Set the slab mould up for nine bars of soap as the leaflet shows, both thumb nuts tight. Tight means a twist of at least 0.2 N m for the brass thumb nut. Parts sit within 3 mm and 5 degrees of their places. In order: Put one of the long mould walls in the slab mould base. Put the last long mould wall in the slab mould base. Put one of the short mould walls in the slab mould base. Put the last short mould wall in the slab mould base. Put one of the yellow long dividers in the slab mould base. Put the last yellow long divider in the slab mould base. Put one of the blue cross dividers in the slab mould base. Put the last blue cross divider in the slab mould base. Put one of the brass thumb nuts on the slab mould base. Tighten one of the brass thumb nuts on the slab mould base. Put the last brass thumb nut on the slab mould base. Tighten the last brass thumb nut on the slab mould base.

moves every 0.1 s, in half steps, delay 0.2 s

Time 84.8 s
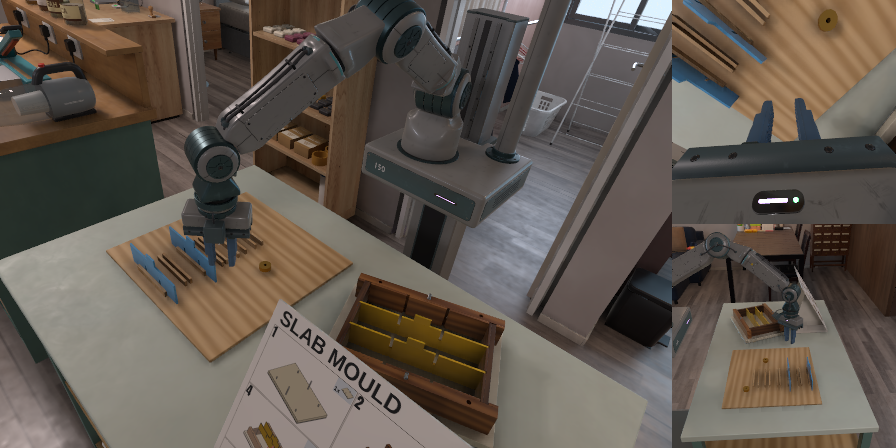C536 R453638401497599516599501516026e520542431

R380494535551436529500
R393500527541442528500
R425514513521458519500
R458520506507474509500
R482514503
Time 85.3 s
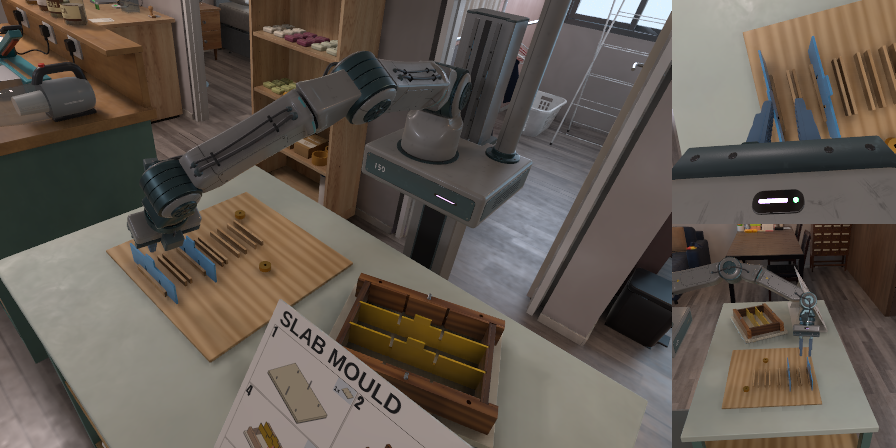C536 R422638410460580544574499568026e516561428

hold
hold
hold
R500524500
R500550500
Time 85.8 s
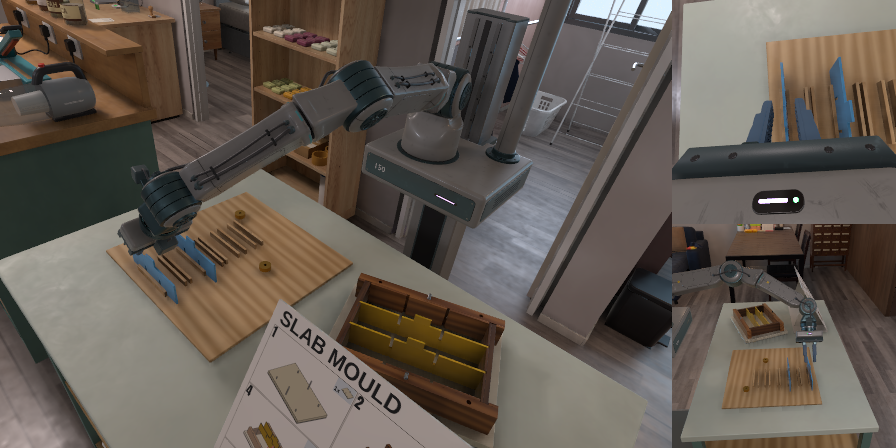C536 R419640411455579542568499573026e515562428

R498558500
R498546500
R500526500498498500500
hold
R502500500500500500500
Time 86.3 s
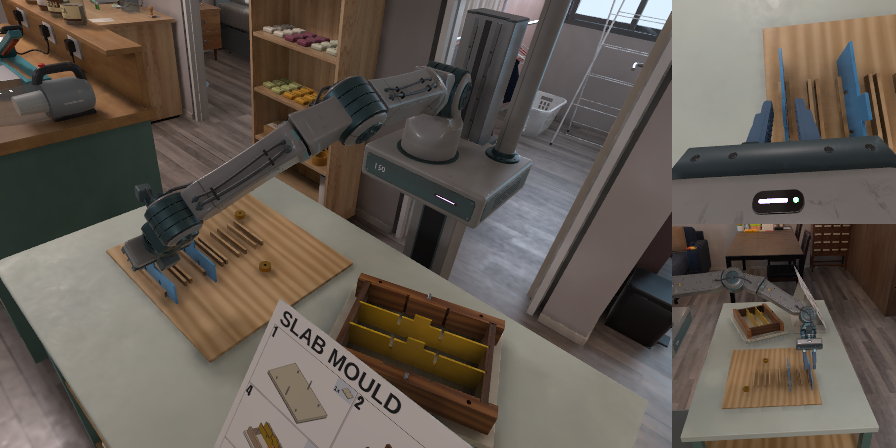C536 R419652411455579542568500573026e514570428

R500500500500500500475
hold
hold
hold
hold
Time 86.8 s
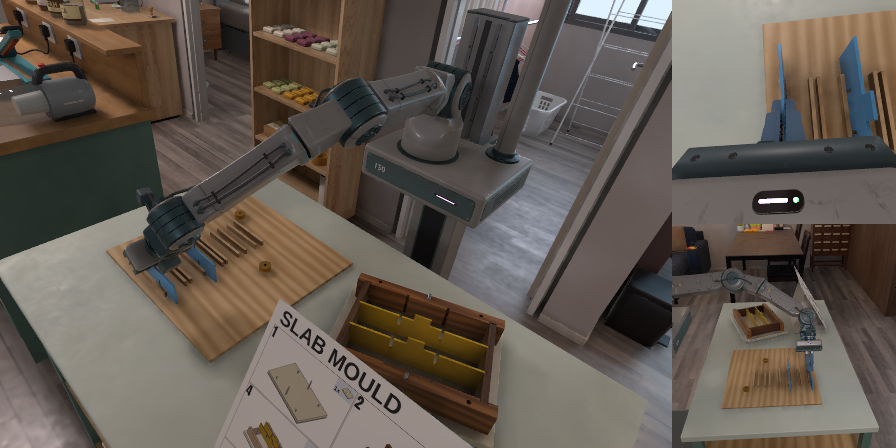C536 R419652410455579542568500574004e514570428

hold
R500472500
R500442500
R502416500
R508410499500498500500e522438497
R530420487500488500500
R563442476500474500500
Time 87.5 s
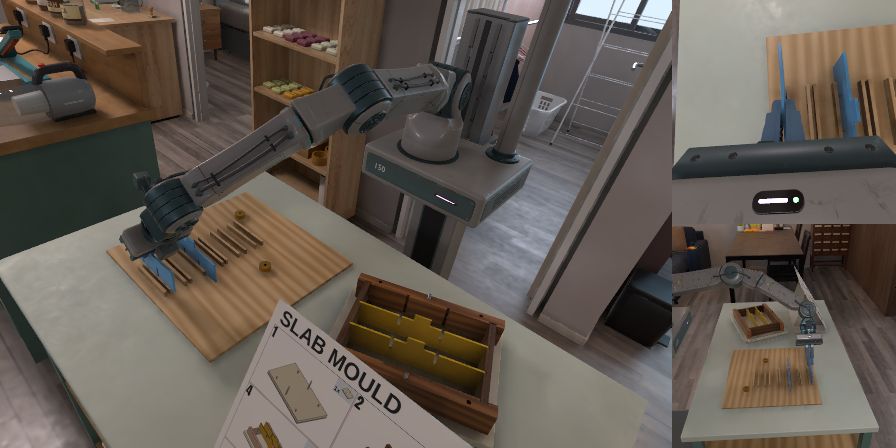C536 R419639410454579541567500574004e517558428

R592468468500462500500
R608488463500456498500
R613498460502454498500
R613500460502454498500
R615500460500454498500
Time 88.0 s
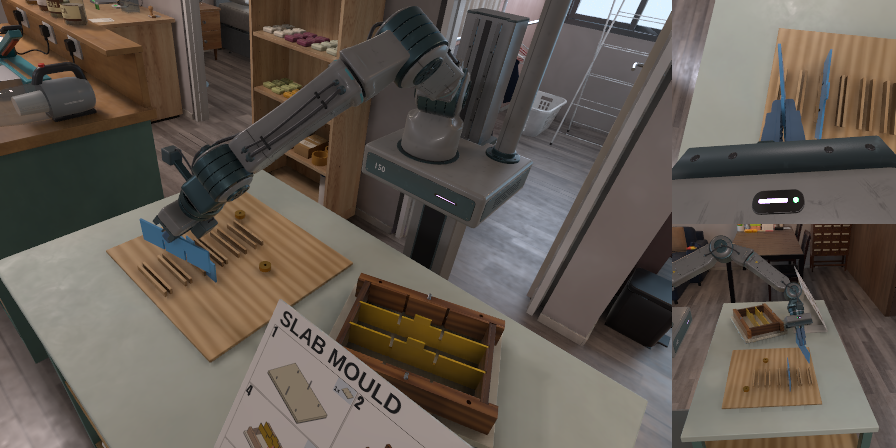C536 R443628402444579523538500593004e540534425

R616500462500454498500
R615500460500454498500e584458509
R615500460500454498500
R615498460502454498500
R617498460502454498500
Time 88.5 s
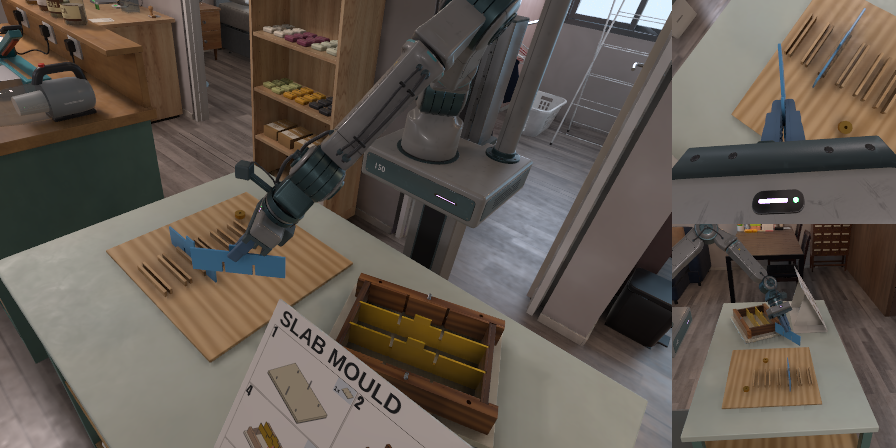C536 R471628392440580499499500600004e563521427

R617500460500454498500
R617500460500452498500
R618500462502452498500
R618500462502454500500
R620500461500454500500
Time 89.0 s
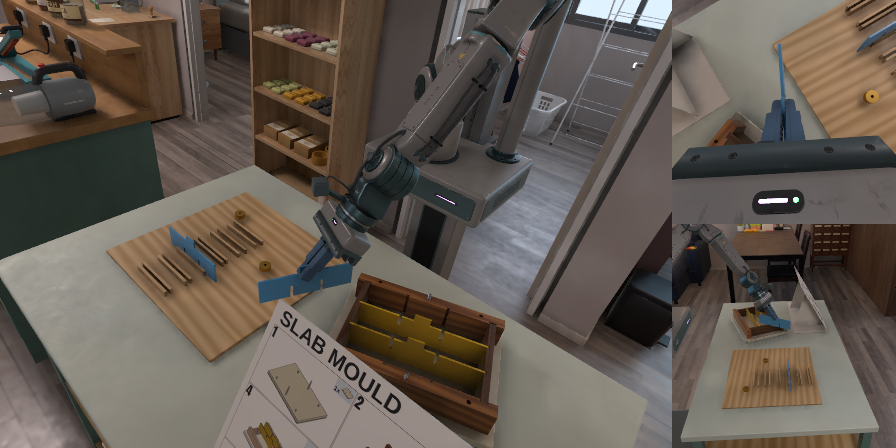C536 R503628382447581474456500590004e581514433

R622500461502452498500
R620498461502452498500
R620498461502454498500
R620502463502454498500
R614504466500456498500
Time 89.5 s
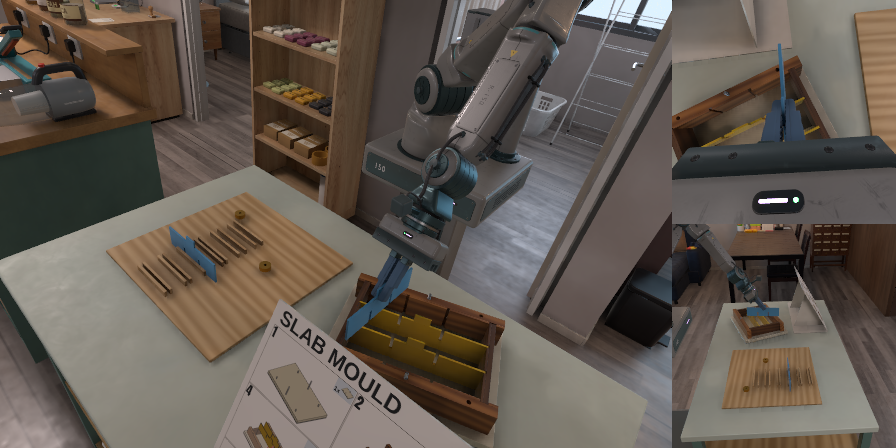C536 R535628371464582456422499563004e593510439

R582518477500468500500e518508499
R547532487500482500500e516520485
R517524493e510518486
Re503506495
hold
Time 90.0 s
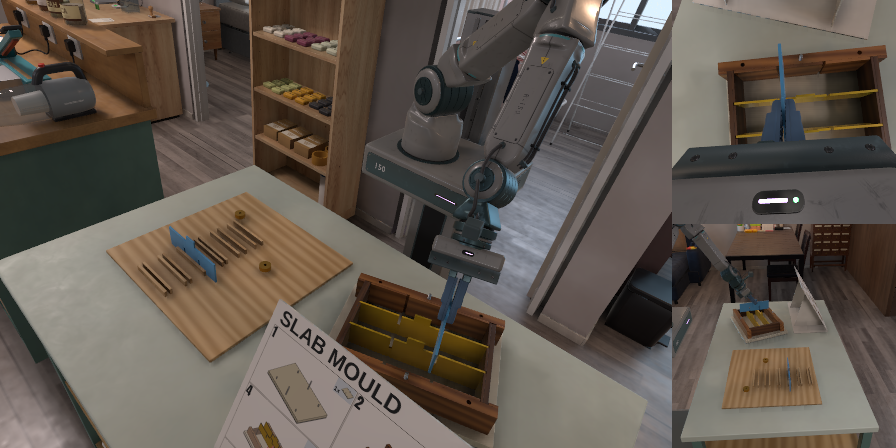C536 R557633365478582448407499538004e599513438

hold
R500502500
R500504500502500500500
R500506500
R498508498502498498500
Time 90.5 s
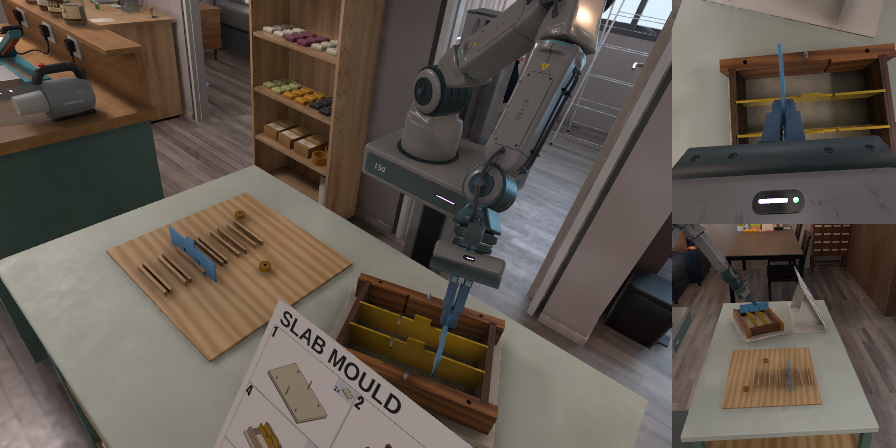C536 R558633365478582448407499538004e598513438

R500510500
R500510500500500500500
R500510498
R497510496
R497510496
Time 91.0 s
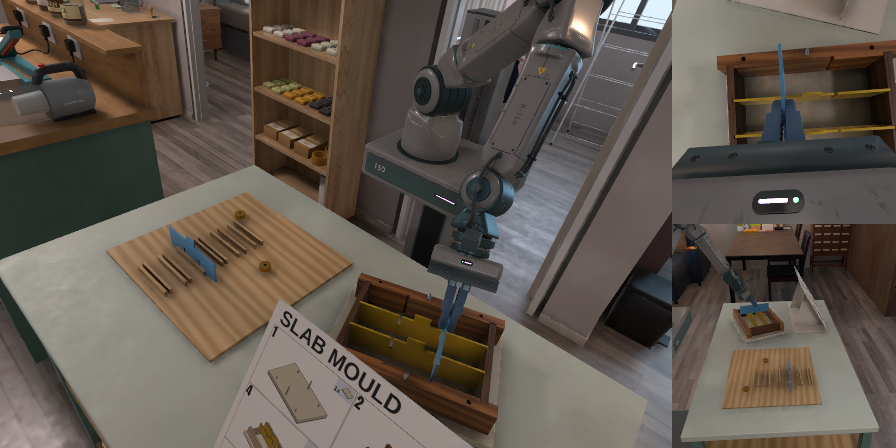C536 R558636365479583448407500537004e598515436

R500512500
R500512500498500500500
R500514502496500501500
R501512504494500503500
R501508504492500503500e552530498
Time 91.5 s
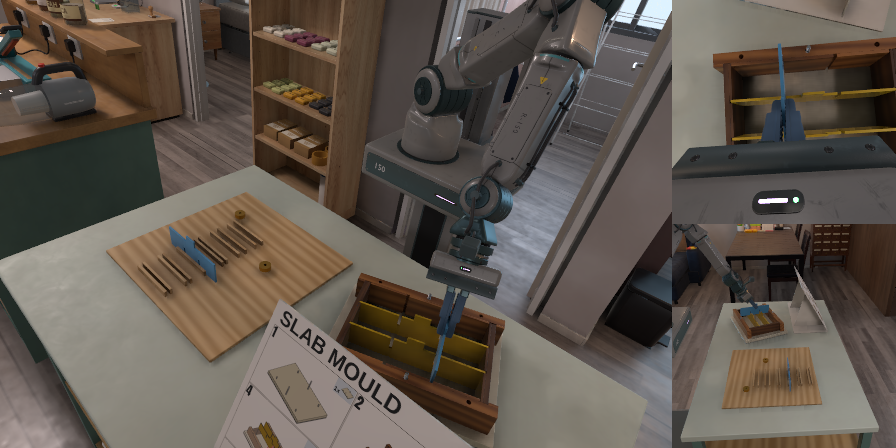C536 R558639364479583448407500537004e600518434

R501506504492500503500e548528499
R500508502494500503500e528520496
R498510500e511514494
R500512500e505512495
R500512500e505512495
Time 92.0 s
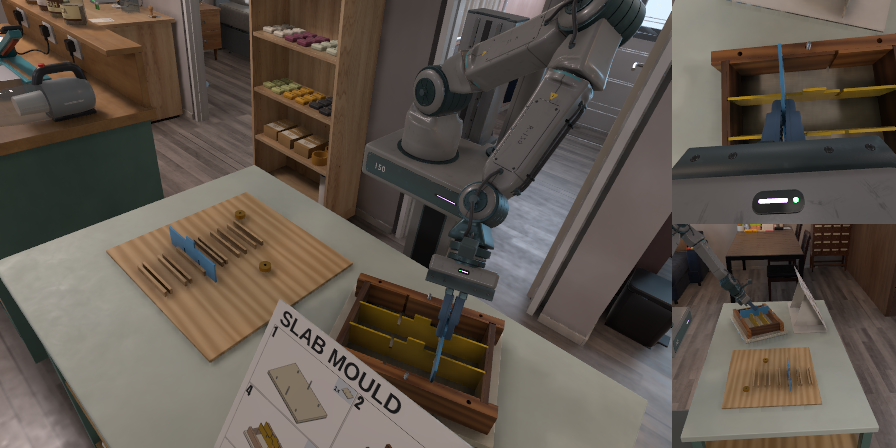C536 R558641365477579443407500537004e609524433

R500510500e505510493
R500510500e505510493
R500512502e503510493
R500512502e503512495
R498512500e503512493
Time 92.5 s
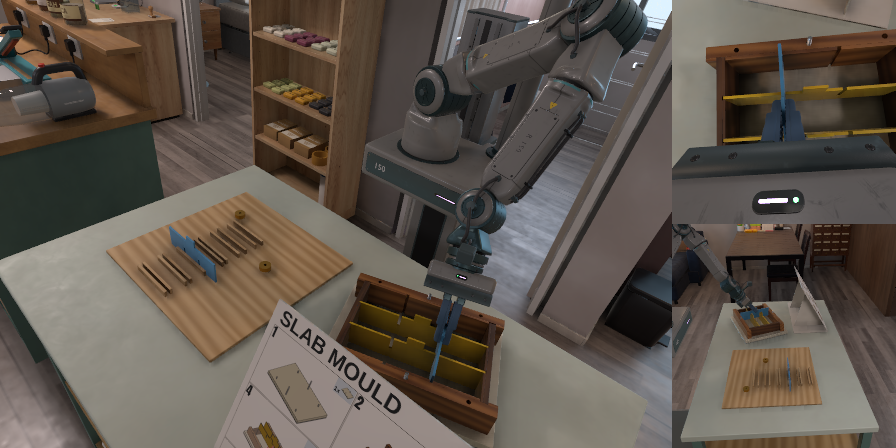C536 R558644365477579443407500537004e610527432

R500510500e503512493
R500510500e505510495
R500510502e505512495
R500512500e503514493
Re501508496
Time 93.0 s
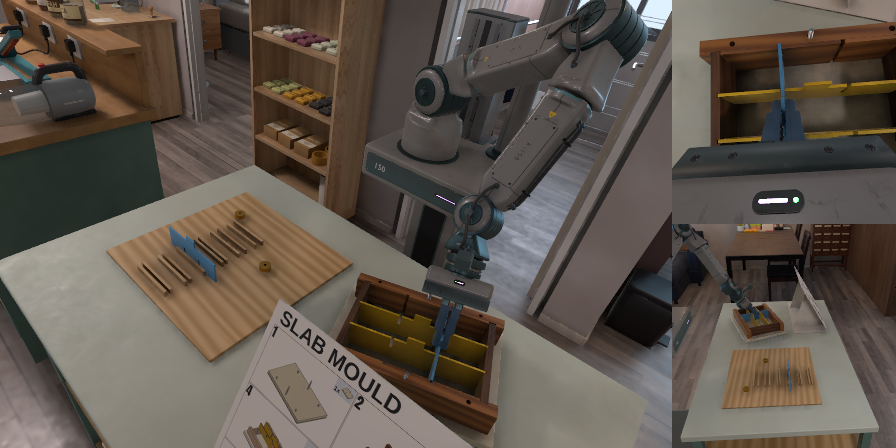C536 R558647365477579443407500537004e612530430

R500500500
hold
hold
hold
hold
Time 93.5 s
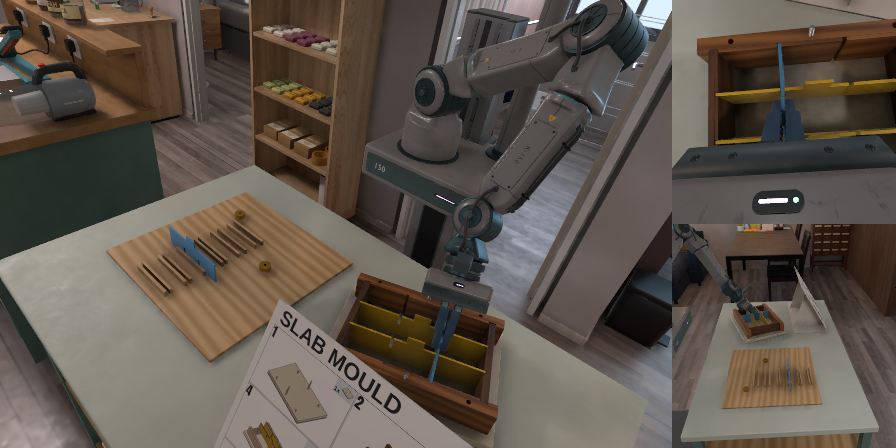C536 R558648365477579443407500537004e612531430

hold
R500500500500500500513
hold
hold
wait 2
R498480502
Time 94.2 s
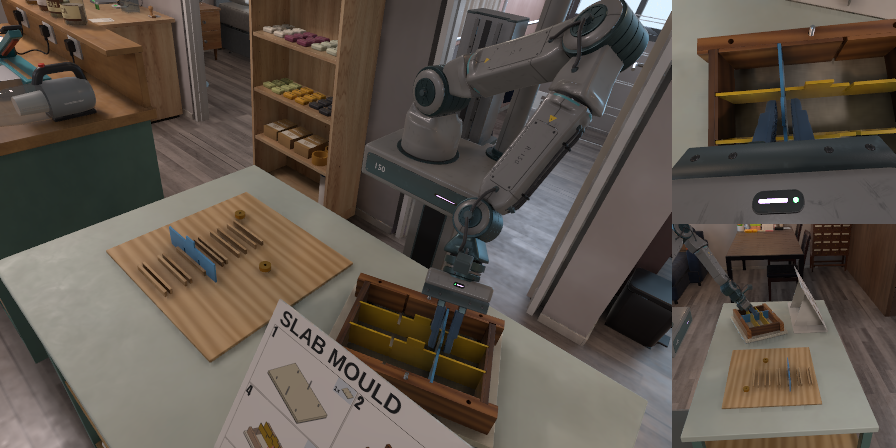C536 R558648365477579443407500537017e612531430

R498452502
R476438512502510500500
R441444527502524500503
R409464540500538500500
R390486549500548500505
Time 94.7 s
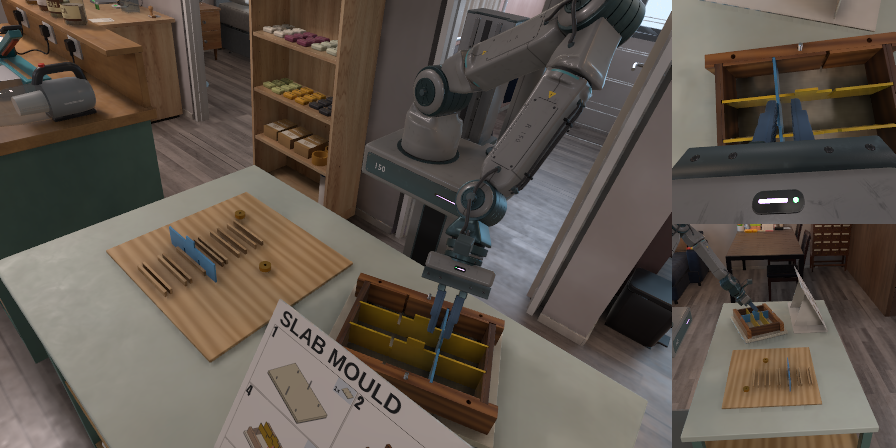C536 R552637367472579446411500545017e606520435

R383500554500550500500
R379504557500552500506
R380502559500552500500
R383500558502552500500
R383502558502552502500
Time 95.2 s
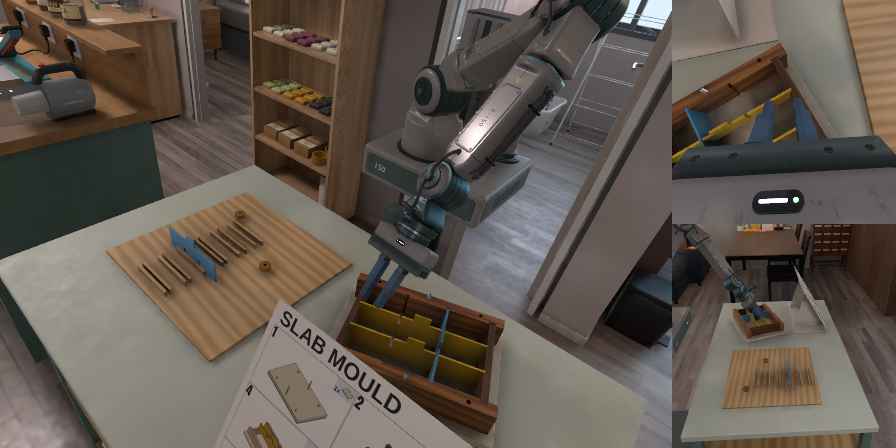C536 R521636382451579464440500580023e597520431

R383502556500552502500
R385502558500550500500
R386500560500550500503
R386502560500552500500
R387502558500552500500
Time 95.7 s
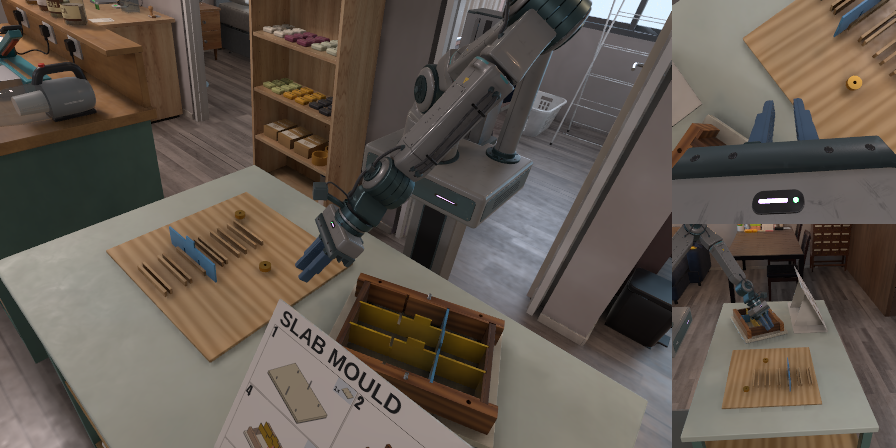C536 R489636398440579491484499599025e578523425

R387502558500550500500e417528486
R388500560500550500500
R390500559500552500500
R392502559500552500500
R391502557500550500500
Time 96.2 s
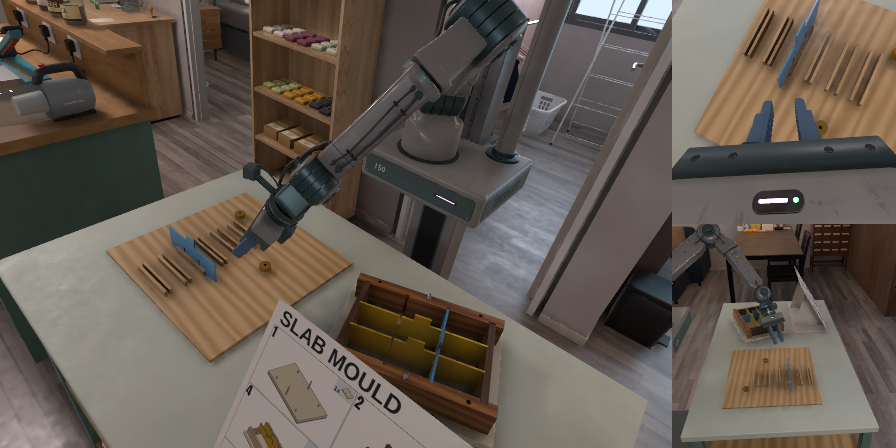C536 R459637413443580520533499595026e554531422

R395502556500548500500
R416512545500540502500
R444524531500526502500
R472520514500514500500
hold
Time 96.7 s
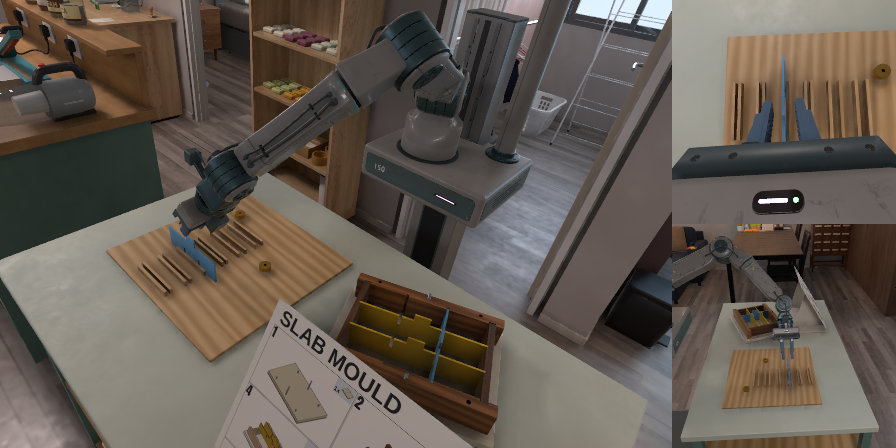C536 R435640426455579541566499575026e531544424

R498500500
hold
hold
R500516502e505516491
R500540502500500502500e502530488
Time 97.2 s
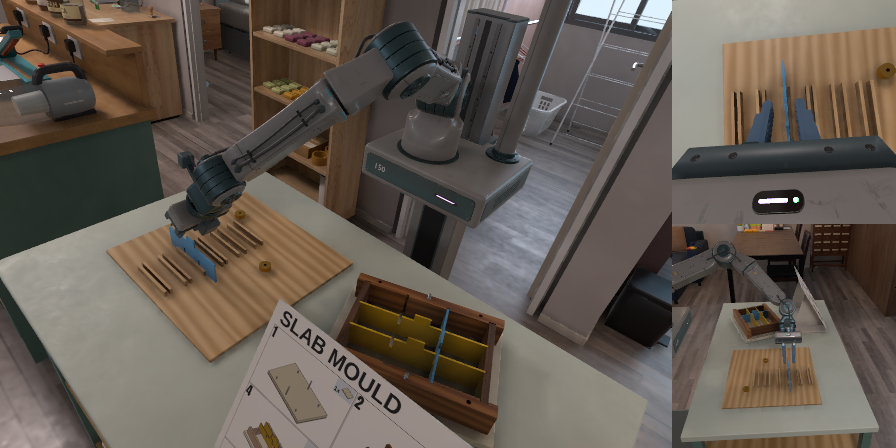C536 R434641427456580542568499573026e529545424

R500552500e496536488
R500548502
R500532502
R500514500
hold
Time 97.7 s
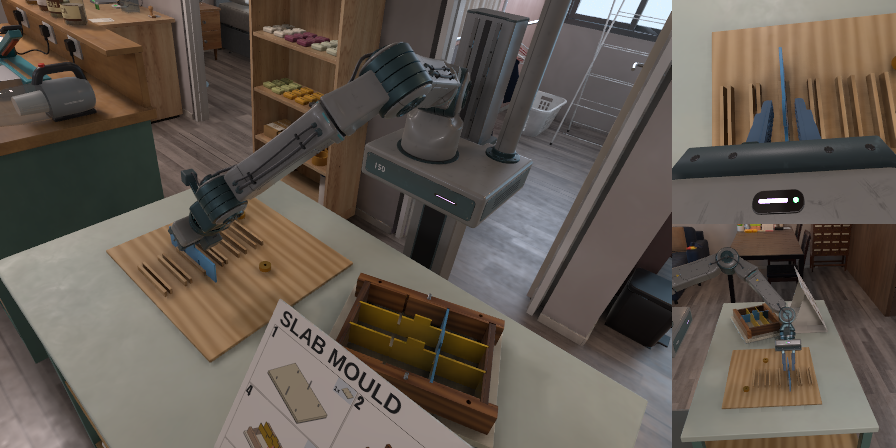C536 R434652427455579542568500573026e529553422

R500500500500498500475
hold
R502498500500500500500
hold
hold
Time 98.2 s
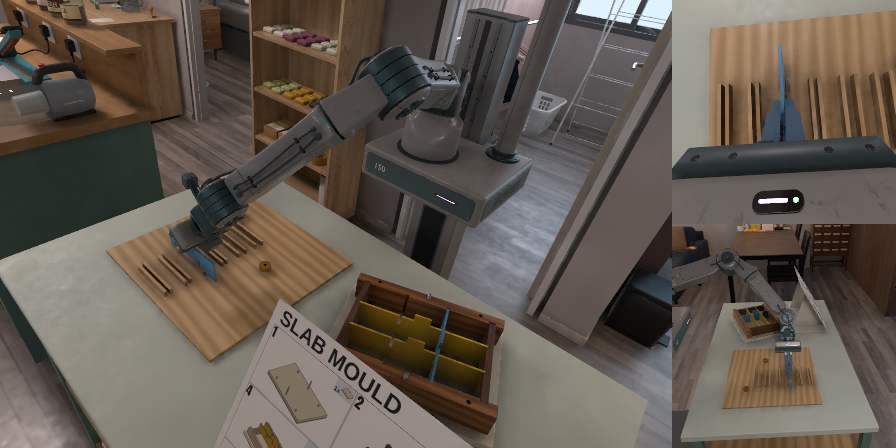C536 R434652427455579542568500574004e529553421

hold
R498474500
R500444500
R502418500
R506410497500498500500
R526422484500484500500
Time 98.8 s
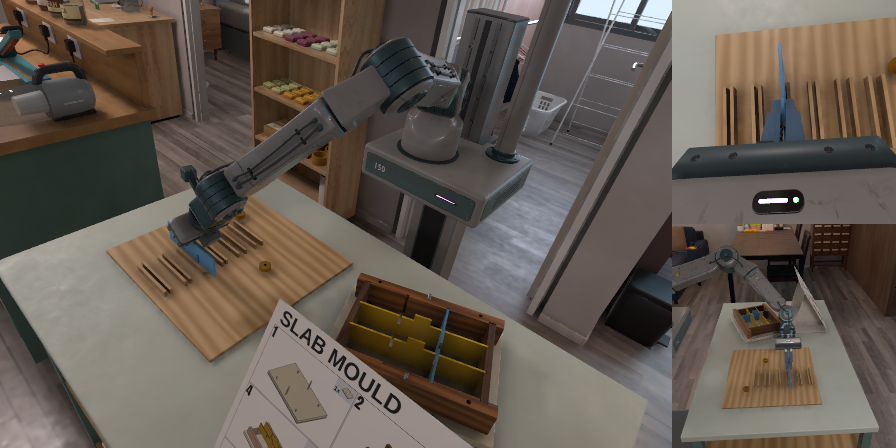C536 R434644427455579542568500574004e530546423

R554442469500468500500
R582466455500456498500e585432503
R599488446500448498500
R605500444500444498500
R606500441500442498500
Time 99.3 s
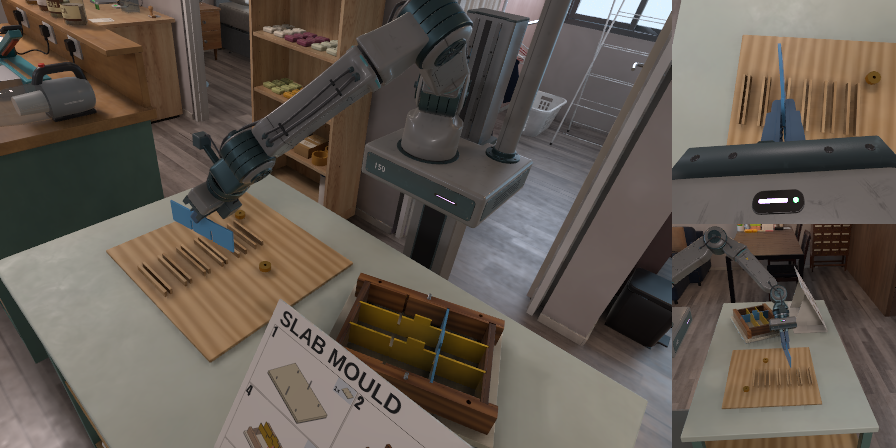C536 R450628418445580525541500591004e548527426

R606498441500442498500
R606500441502442498500
R608500441502442498500
R609500443500444498500
R611500443500444498500
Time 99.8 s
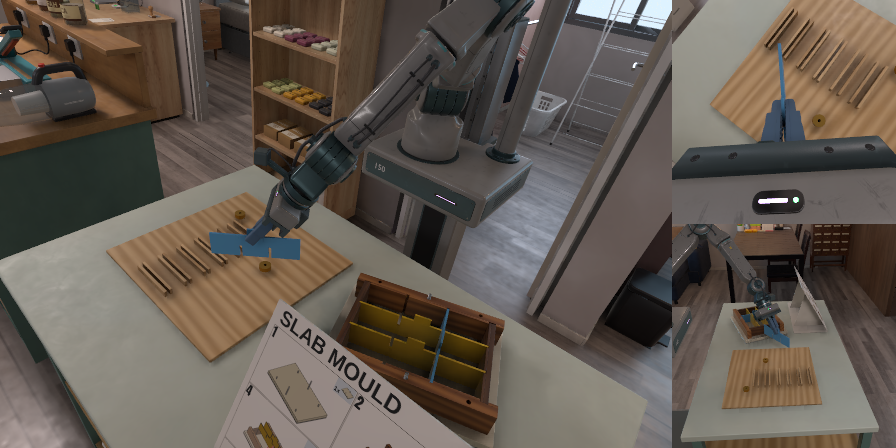C536 R476628404441581497493499600004e568516431

R611500443502442498500
R611500443502442498500
R613500444501442496500
R615500444501442496500e516478526
R613500444500442498500e512482523
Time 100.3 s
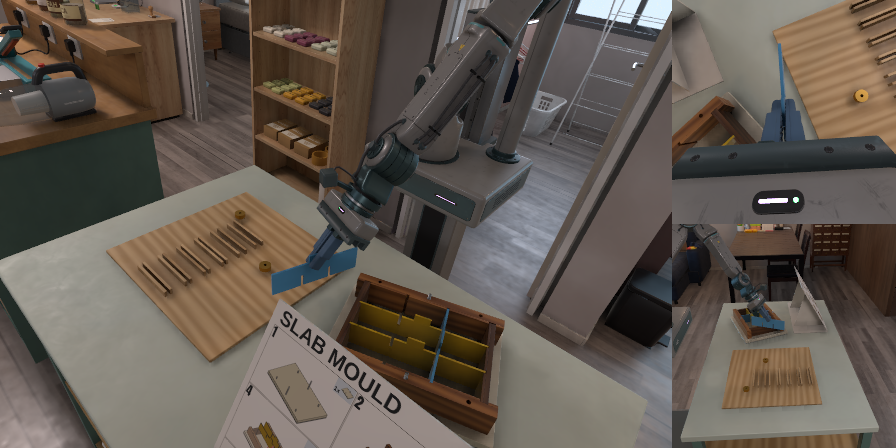C536 R507628388452582468443498582004e581510437

R613500446502444498500e507486517
R606504449502446498500e500490510
R575518464500460498500e501506494
R542532481500478498500e507520479
R519526491e507518483
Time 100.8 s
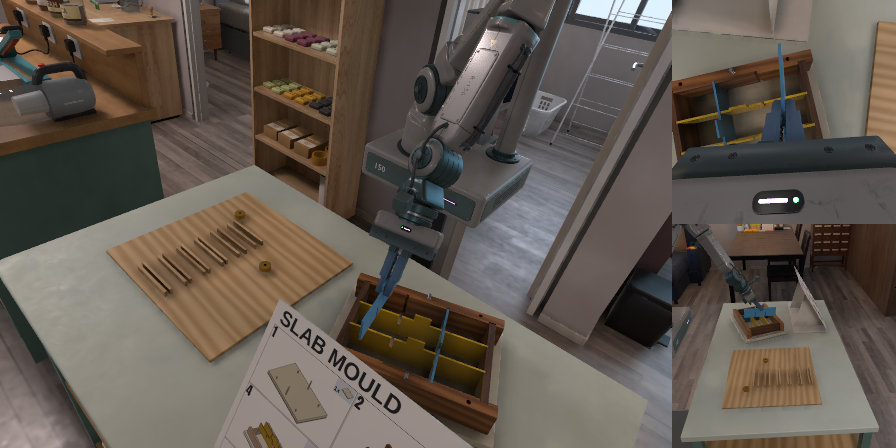C536 R536629374475583450410499543004e584508440

R506508497500498500500e503506493
hold
hold
hold
hold
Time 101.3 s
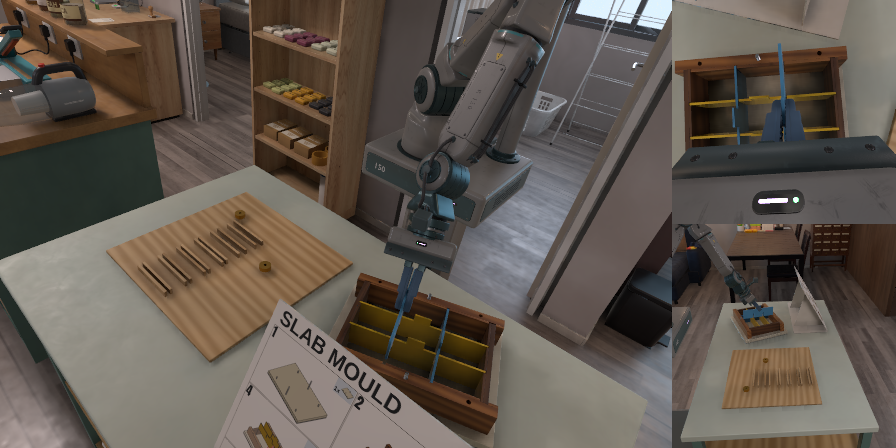C536 R540633373479583449407500537004e584510437

R498502500
R496504499
R497506496
R500508498
R500510500
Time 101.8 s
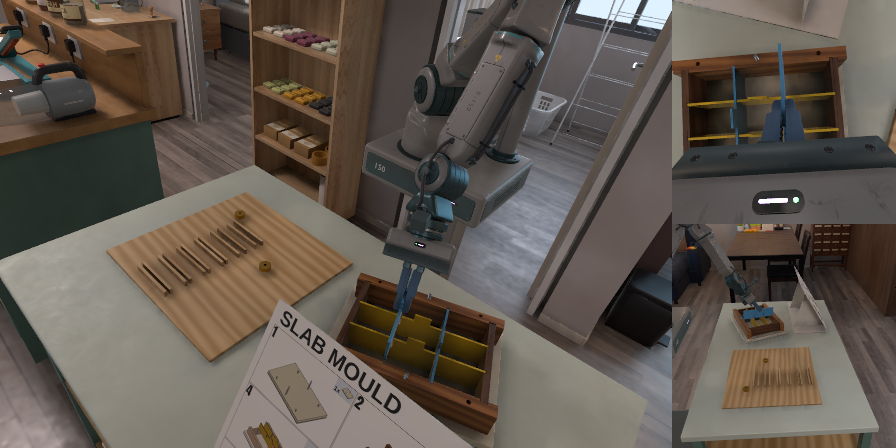C536 R539634372479583449407499537004e584511436

R498510498
R497510496
R497510496
R498510498
R500510500
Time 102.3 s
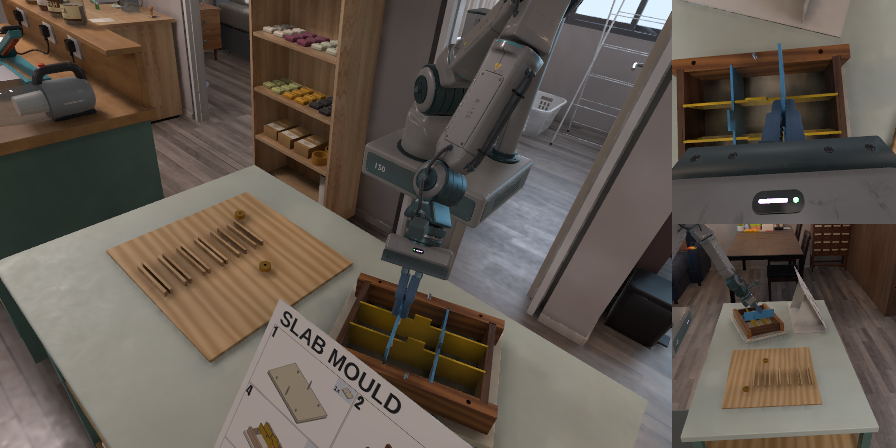C536 R539637371479583449407499537004e585513434

R500512502498500500500
R503512504494500503500
R503510504492500503500
R501506504492500503500
R498508502494500503500
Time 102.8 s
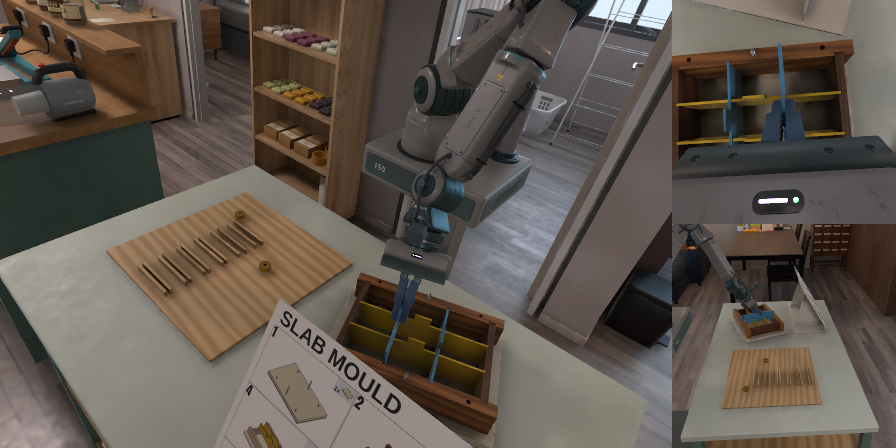C536 R540640372478581446407500537004e590517431

R498510500
R498512500
R498512500
R500512502
R500510500
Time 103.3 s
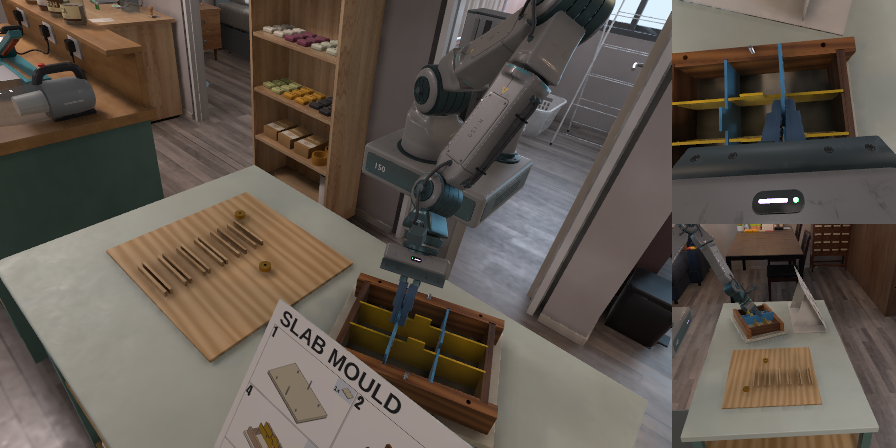C536 R539642372477579444407499537004e593521429

R500510500
R500512500
R500512502
R500510500
R500510500
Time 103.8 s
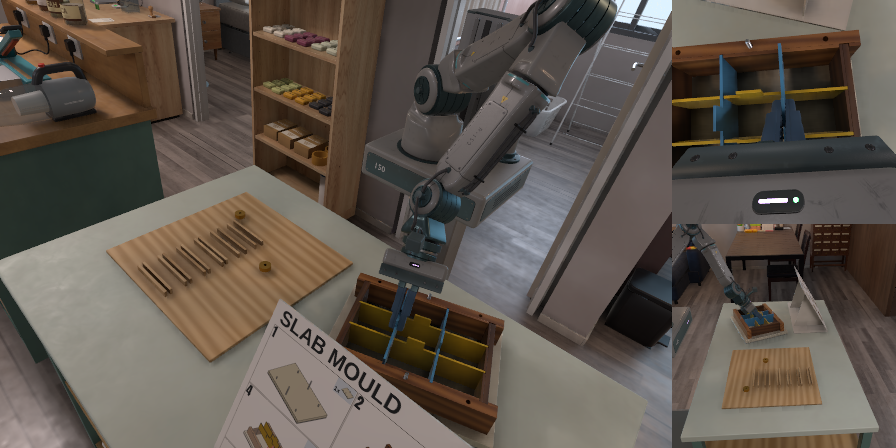C536 R539645372477579444407499537004e594524427

R500512500
R500512502
R500510502
hold
hold
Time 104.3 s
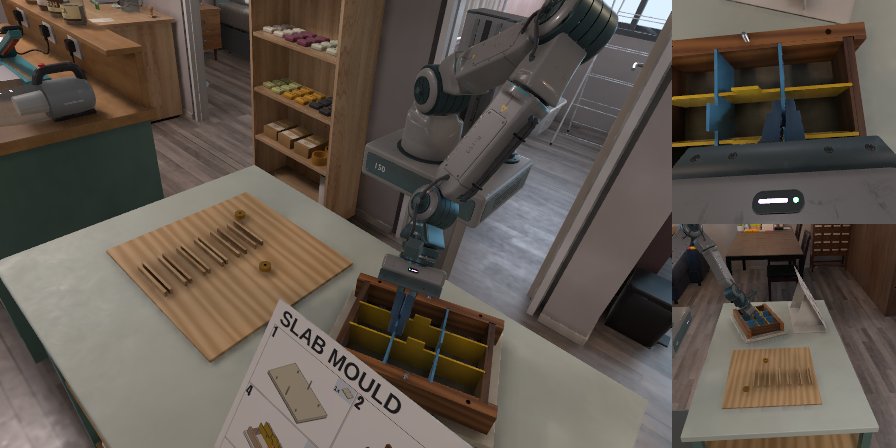C536 R539648372477579444407499537004e595527425

R500500500
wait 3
R500500500500500500513
R500502500
hold
R498502500
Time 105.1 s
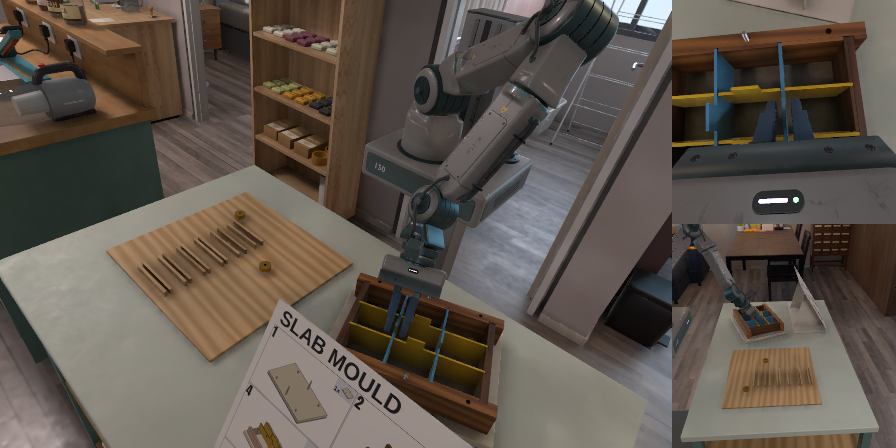C536 R539648372477579444407499537017e595527425

R498498500
R500476500
R498450502500500500505
R480440517506506497500
R456444533511512494509
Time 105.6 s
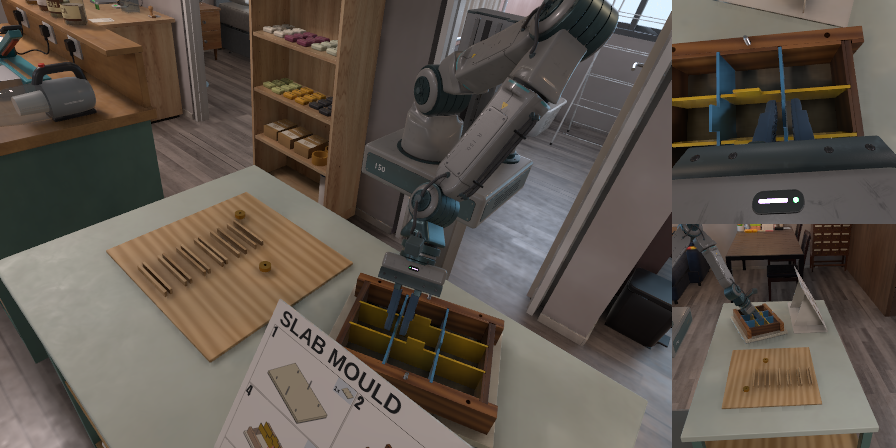C536 R539643372477579444407499537022e594522428

R429468551517518491500
R415494566521522489507
R422506560521520489500
R439504550517516489500
R448502542513514492500
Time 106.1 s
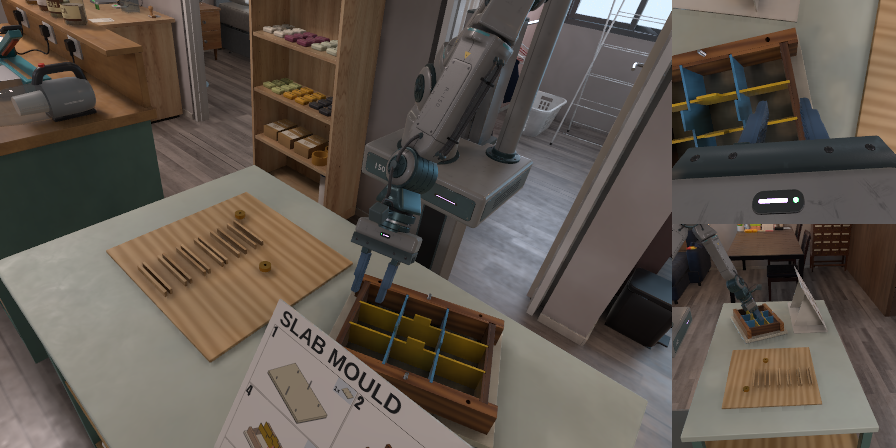C536 R522637386476589460414500551038e569508438

R448504540513514492505
R448504540513514490500
R448502540511514490500e391500557
R450502542511514490500e418504547
R444504547512516488504e417512551
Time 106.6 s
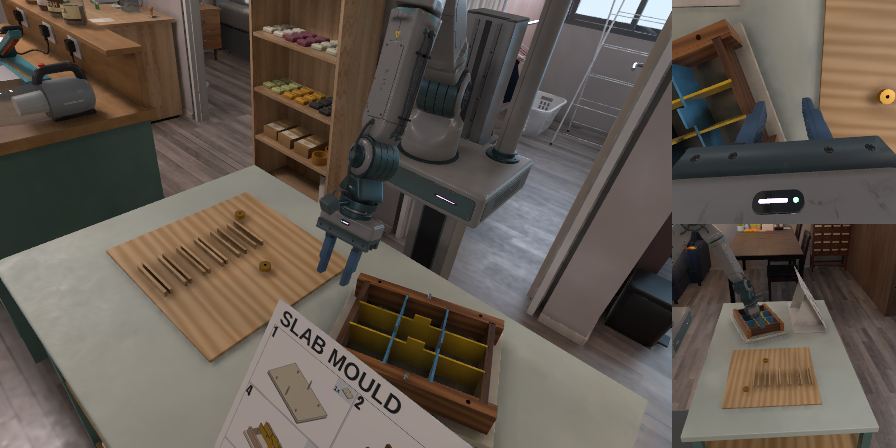C536 R508638397479594474422500562043e539506451

R426506560516520483500e404520563
R414508570517524481500
R410506572519526479500
R414510570517524479500
R421520565513522482500
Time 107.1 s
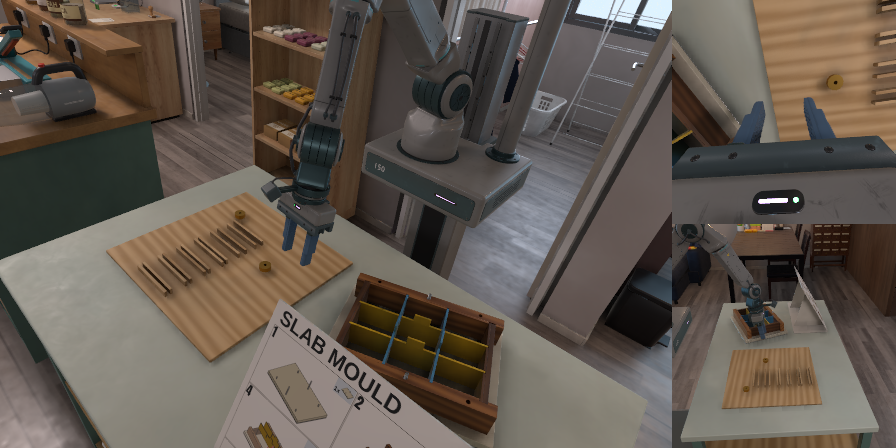C536 R488639413490599492435500576047e515511467

R441532550510518486500
R471544523
R491548505502502498500
R500546500
R500536502
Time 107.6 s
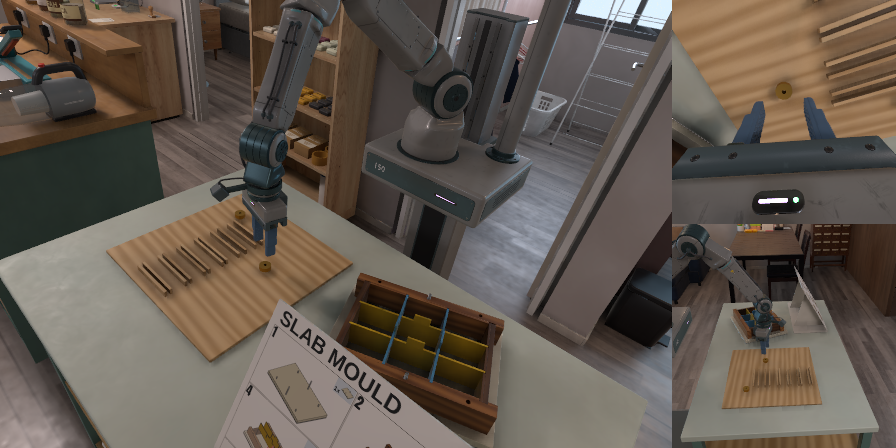C536 R476649423501600500445500584047e503522472

hold
hold
hold
R500500500
R500510498
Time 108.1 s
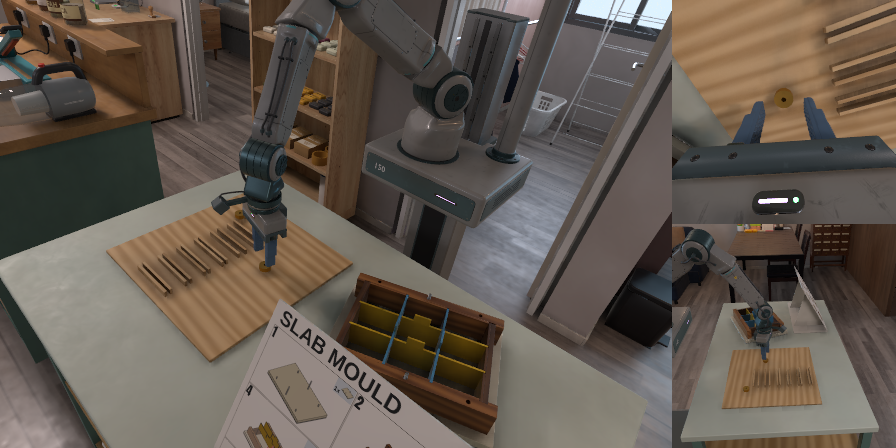C536 R476653423501600500445500584047e501524470

R500526500
R500536500
R500536500502500500500
R500528500
hold
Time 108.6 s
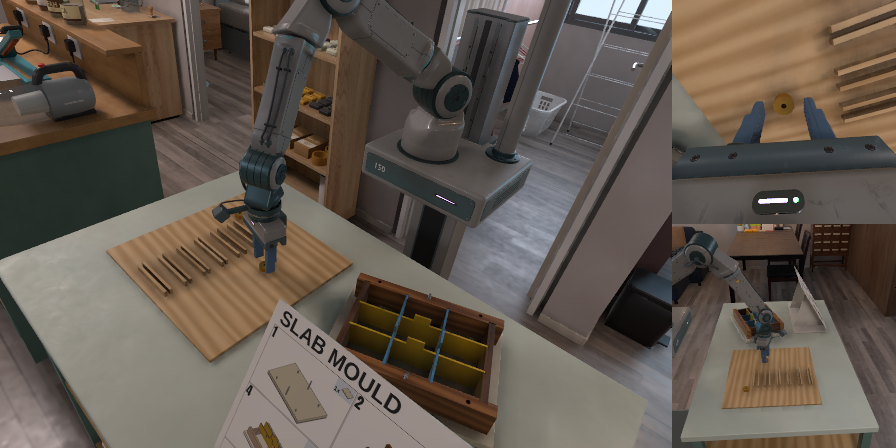C536 R476660423501600501445500584047e499529468

hold
hold
R502500500500500500460
R500500500500500500460
R500500500500500500460
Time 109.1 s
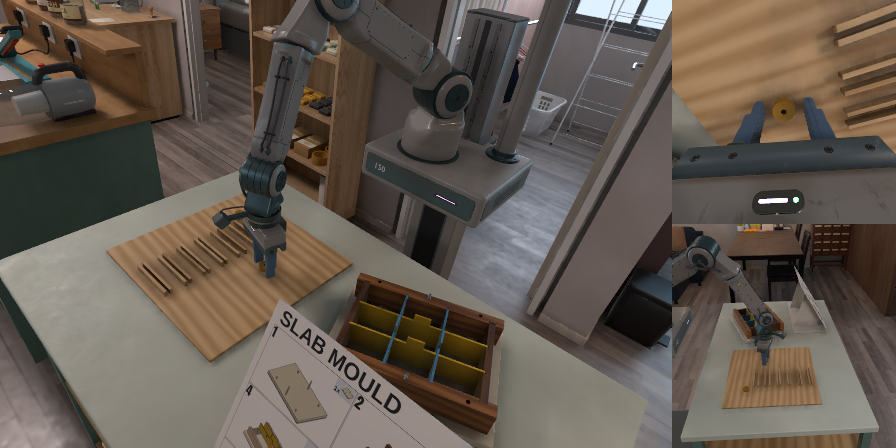C536 R476661423501600501445500584028e499530467

R500500500500500500490
R500500500500500500490
R500500500500500500490
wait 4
R500472500
R500442500
R500418500
R502410498
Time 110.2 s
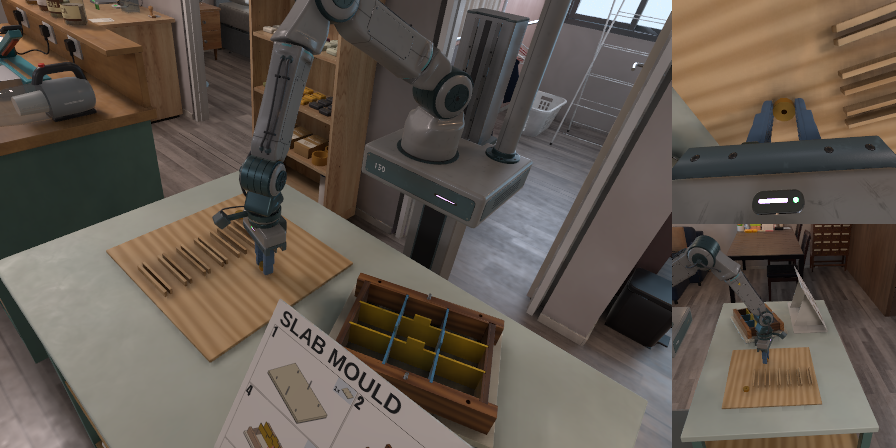C536 R476657423501600501445500584026e500526469

R516414483500496498500
R531428465500488500500
R551458440500480500500
R570486418500474500500
R577500409500472500500
